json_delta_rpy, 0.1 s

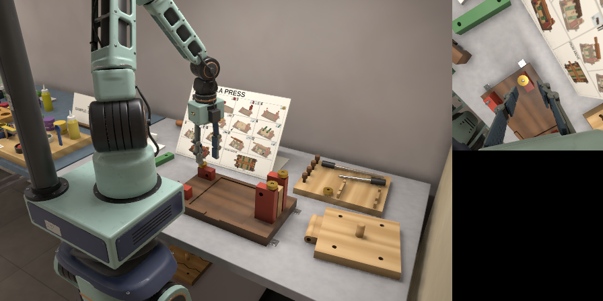R 395 38 963, 0 0 -100, 95 -32 0, 51. Base. Camera -441 -556 1500, 75 47 -45, 53 -85 0

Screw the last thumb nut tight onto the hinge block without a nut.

{"arm": {"position": {"x": 1.9, "y": -11.9, "z": 6.2}}}
